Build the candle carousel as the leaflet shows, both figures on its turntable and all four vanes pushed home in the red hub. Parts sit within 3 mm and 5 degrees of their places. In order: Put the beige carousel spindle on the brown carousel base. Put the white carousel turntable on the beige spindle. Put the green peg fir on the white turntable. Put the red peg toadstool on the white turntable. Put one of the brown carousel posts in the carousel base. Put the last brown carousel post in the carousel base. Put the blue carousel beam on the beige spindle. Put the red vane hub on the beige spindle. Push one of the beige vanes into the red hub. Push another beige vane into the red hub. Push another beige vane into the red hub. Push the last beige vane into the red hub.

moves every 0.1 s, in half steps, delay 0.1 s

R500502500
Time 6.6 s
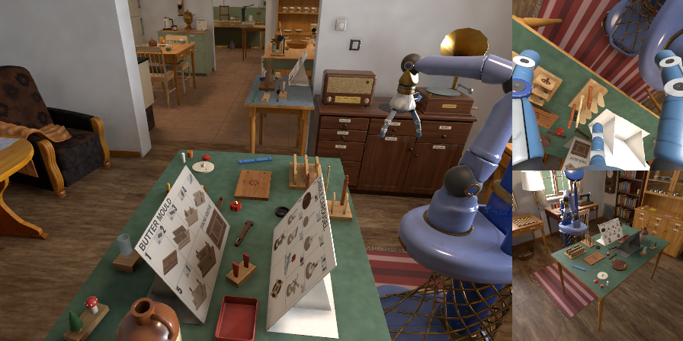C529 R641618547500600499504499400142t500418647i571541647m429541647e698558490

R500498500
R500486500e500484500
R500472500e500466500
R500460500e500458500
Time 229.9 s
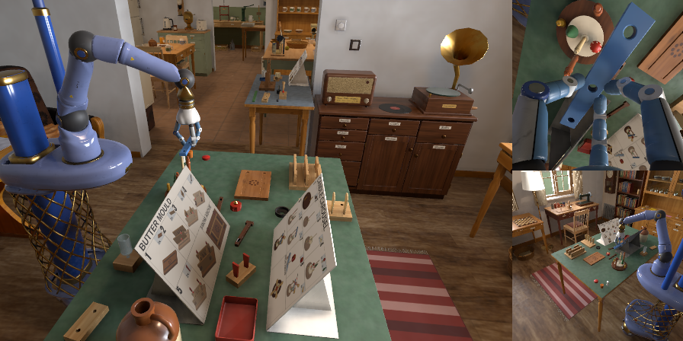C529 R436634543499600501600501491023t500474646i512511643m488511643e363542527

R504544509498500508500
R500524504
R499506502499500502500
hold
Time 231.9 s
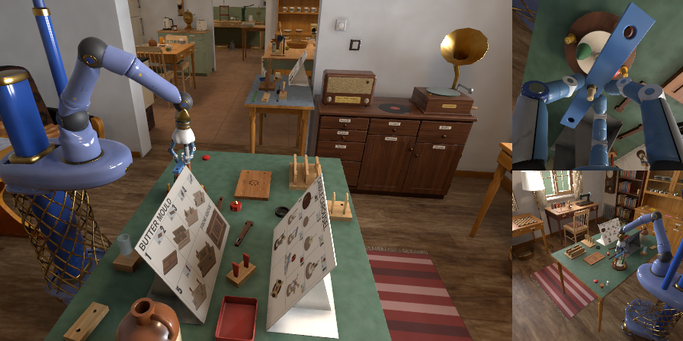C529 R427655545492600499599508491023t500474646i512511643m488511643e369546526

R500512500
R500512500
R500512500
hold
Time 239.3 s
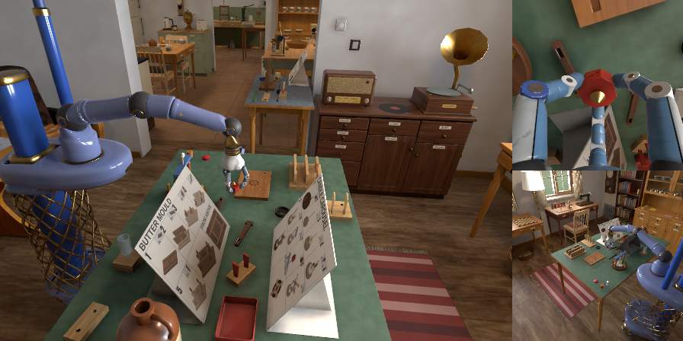C529 R479669525501600500563500423040t500472646i524515646m475515646e400590528

R414420532
R397438541
R390450546501498503500
R387456547
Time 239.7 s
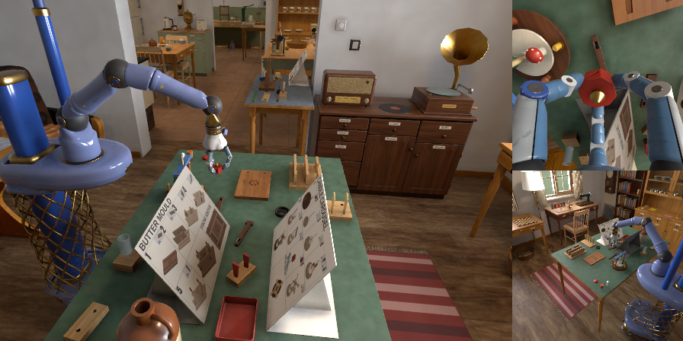C529 R462654531501600500563499423040t500472647i524515646m475515646e386562526

R387458547
R391458545499500502500
R397460541
R418470532500500504500
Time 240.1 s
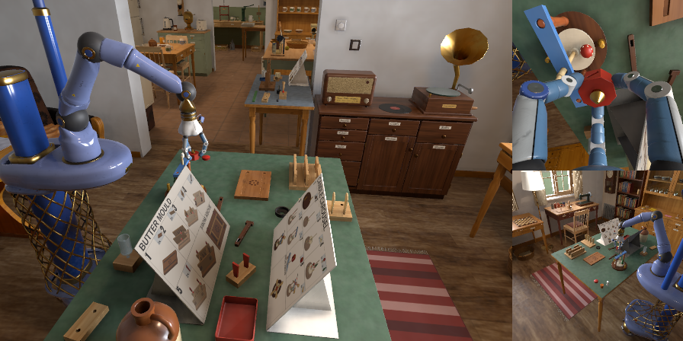C529 R438644540502600499564498423040t500472647i524515646m475514646e367542532

R443480522
R473490513i489490495
hold
R500500500
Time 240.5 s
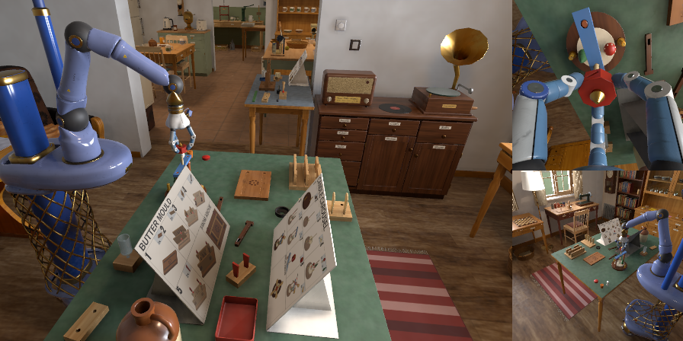C529 R425639546501600498564498423040t500472647i524514646m475514646e356535537

hold
R500502500
R500512500503504504500e509508487
R498520499503506506500e517512484
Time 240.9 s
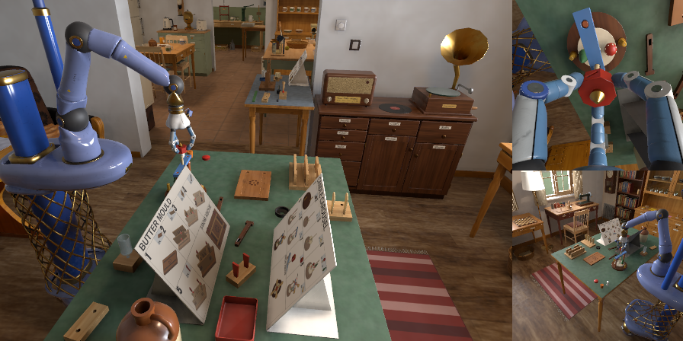C529 R425640546500600499564499423040t500472647i524514646m475514646e356535536

R500520500503504504500e514508491
R499516502500502500500e509504496
R500512500
R500512500i489490495m510491495
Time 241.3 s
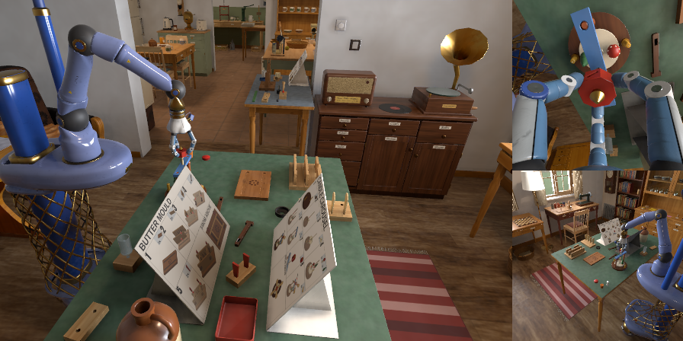C529 R425644546498600500561502421040t500472647i524514646m475514646e359537534

R500514500
R500514500
R500512500
R500510500
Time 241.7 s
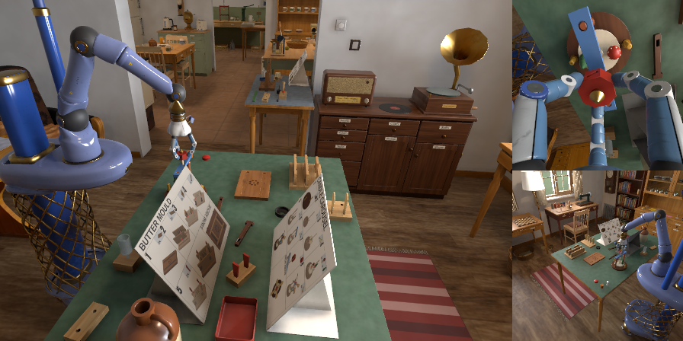C529 R425647546497600500562502421040t500472647i524514646m475514646e361538533

R498506499
hold
R500500500
hold
hold
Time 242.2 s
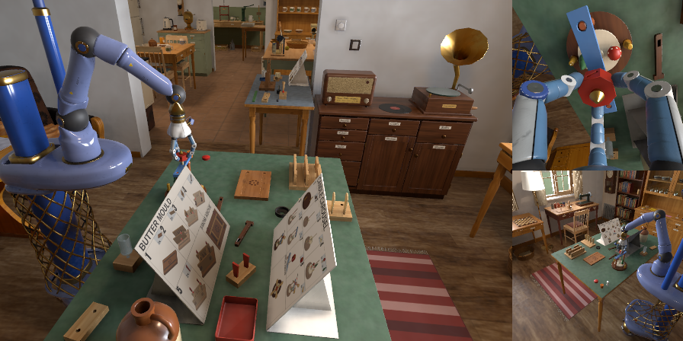C529 R425648546498600500562502421040t500472647i524514646m475514646e361538533

hold
Rt500506498i495495498m505495498
Rt500501500i499500500m501500500
Rt500499500i501501500m499500500
Rt500499500i501501500m499501500
Rt500498500i502501500m498501500
Rt500498500i502501500m498501500
Rt500493500i507504500m493504500
Ri506503500m495503500
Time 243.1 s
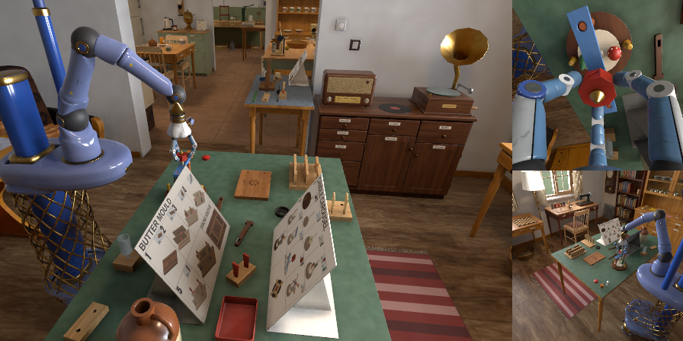C529 R425649546498600500562502421046t500468647i526516647m473516646e361539533

Rm496502500
Ri502501500
hold
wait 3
R500474500
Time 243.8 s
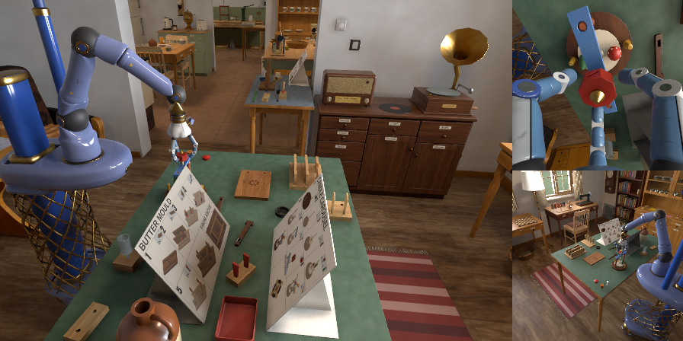C529 R425649546498600500562502421059t500462647i533519647m468519646e361539533

R500446500
R503418499498496499500
R511404497498490499500
R529416492494472499500
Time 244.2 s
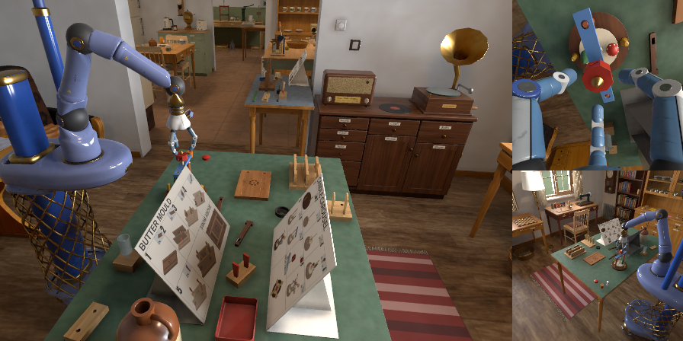C529 R425638546498600500562501422059t500462647i533519647m468519646e356535536

R549440489488452498500
R557468489484444496500
R559488490485442494500
R558496488483442493500
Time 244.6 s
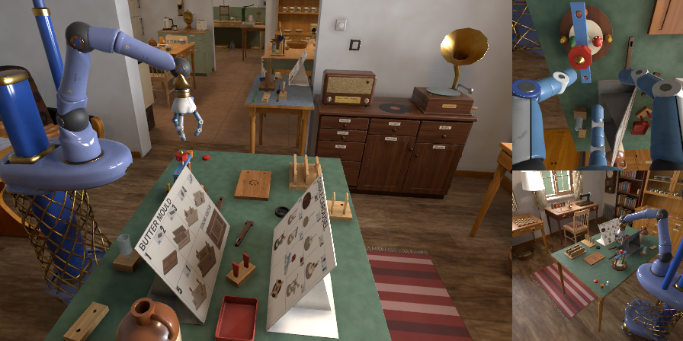C529 R434624544501600492583494445059t500462647i533519647m468519646e357536536

R558500488483442493500e532520487
R557500489485442494500
R558500488485442494500
R558502488484442492500
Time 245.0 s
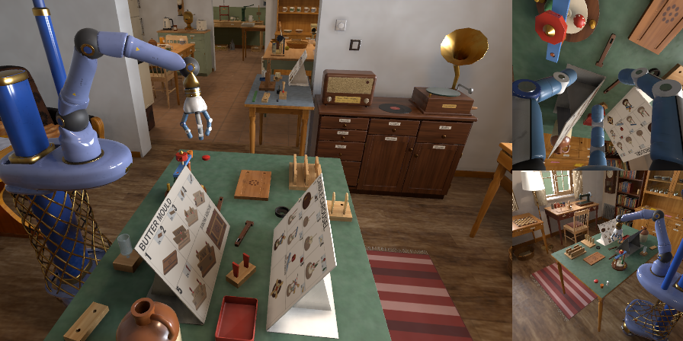C529 R447623541511598483598487487059t500462647i533519647m468519646e364540534

R557502487484442492500
R557500487483442493500
R557500487485442494500
R558500488486442493500
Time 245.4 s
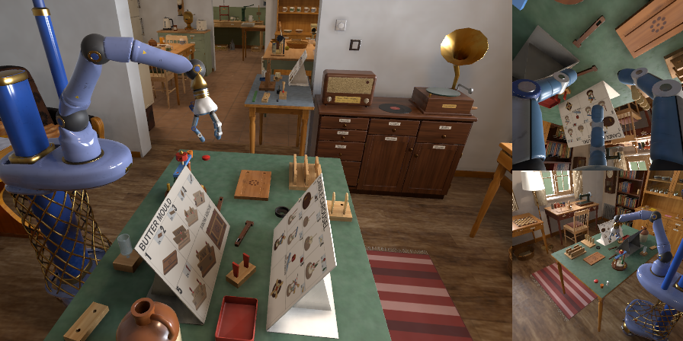C529 R459623538521596480595484527059t500462647i533519647m468519646e370544531

R558500485484442492500
R558502485484442492500e519526472
R558502488486442493500
R558500485486442493500
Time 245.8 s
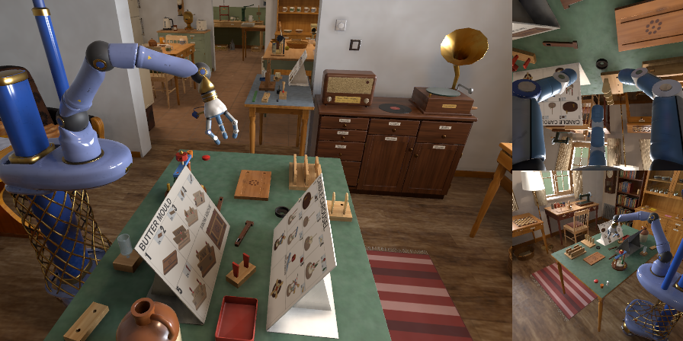C529 R474623535535592482569487571059t500462647i533519647m468519646e374550527

R558500485486442493500
R556500484486446493500
R552500487486450493500
R539500491489460494500
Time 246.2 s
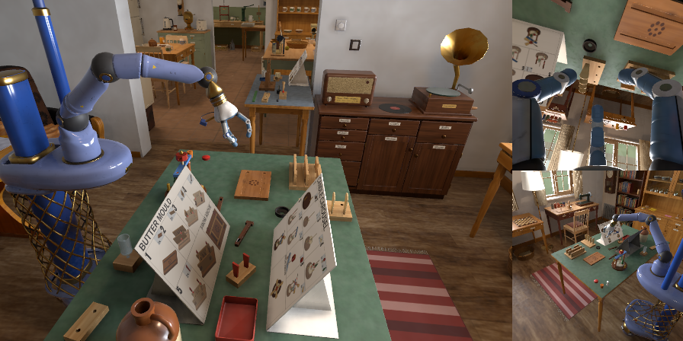C529 R486623532545589490532494594059t500462647i533519647m468519646e380557521

R527500492493472496500
R513500496
R505500498499496497500
R500500500
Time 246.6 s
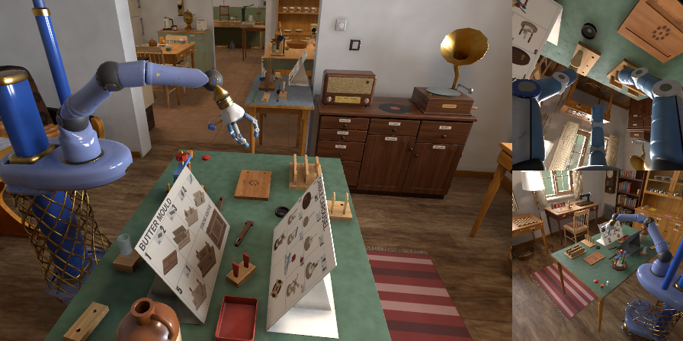C529 R493623530548587495511499599059t500462647i533519647m468519646e383563519

hold
hold
B500502500
B499507500
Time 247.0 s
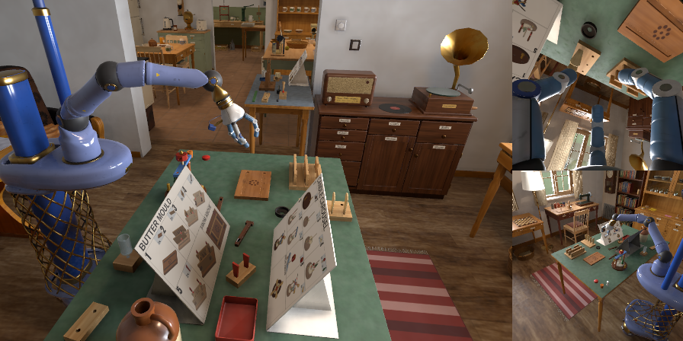C529 R493624530549587496510499600059t500462647i533519647m468519646e383563518

B499513500
B498518500
B498523500
B497528500
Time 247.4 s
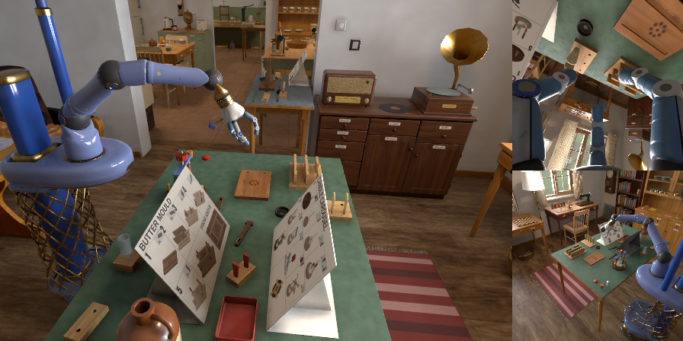C529 R493624535549587496510499600059t500462647i533519647m468519646e383563524

B497533500
B497537501
B496541501
B496544500
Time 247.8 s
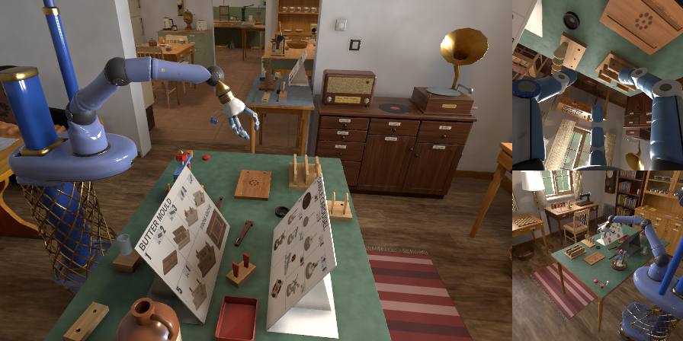C529 R493623550549587496510499600059t500462647i533519647m468519646e383563538

B496547500
B495549500
B495551500
B495553501
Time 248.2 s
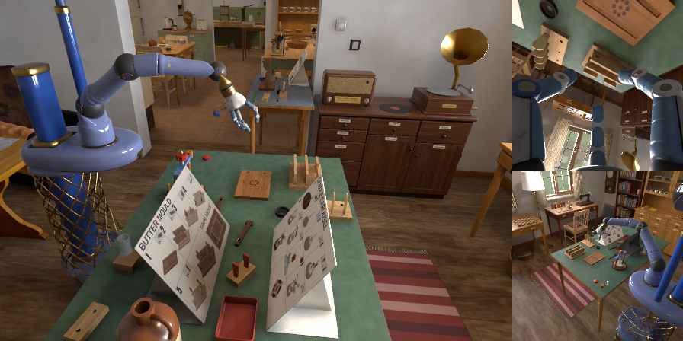C529 R493624571549587496510499600059t500462647i533519647m468519646e383563559

B495554501
B495554500
B495553500
B495553500
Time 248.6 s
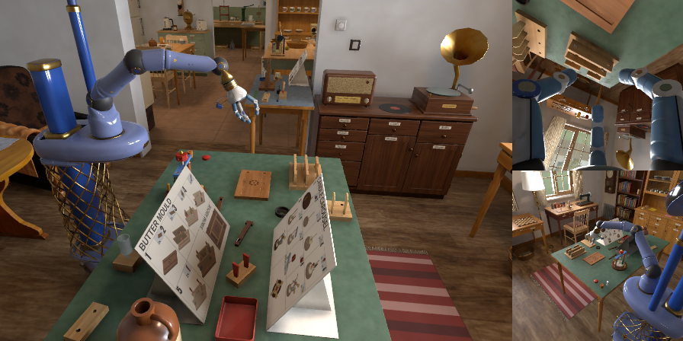C529 R493624592549587496510499600059t500462647i533519647m468519646e383563582

B495552500
B495551500
B495548501
R500500500 B495545501
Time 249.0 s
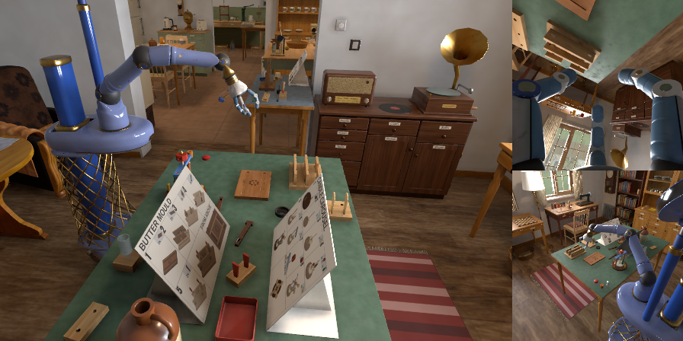C529 R493624618549587496510499600059t500462647i533519647m468519646e383563606

B496541500
B497538500
B497534500
B497529500
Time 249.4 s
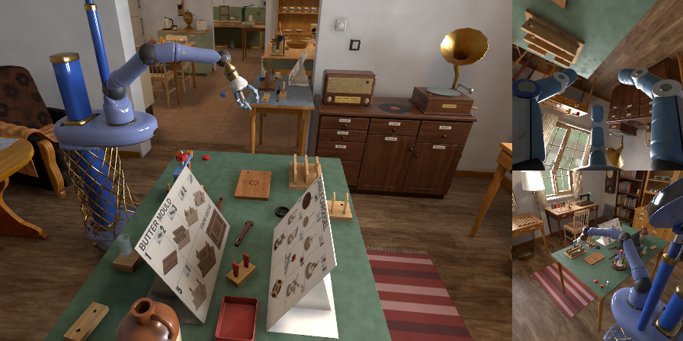C529 R493624637549587496509499600059t500462647i533519647m468519646e383563624

B497525500
B498520500
B499514500
B499509500
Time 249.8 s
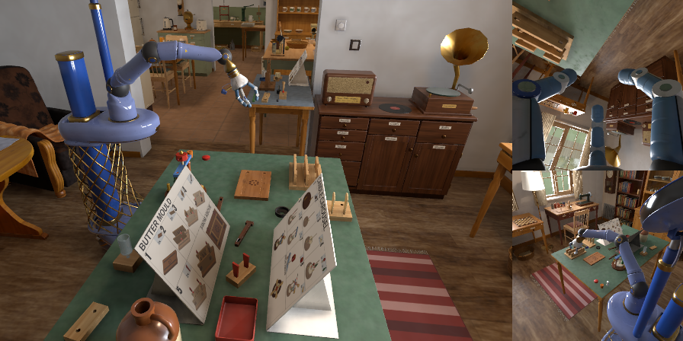C529 R493624648549587496510500600059t500462647i533519647m468519646e383563636

hold
hold
hold
hold
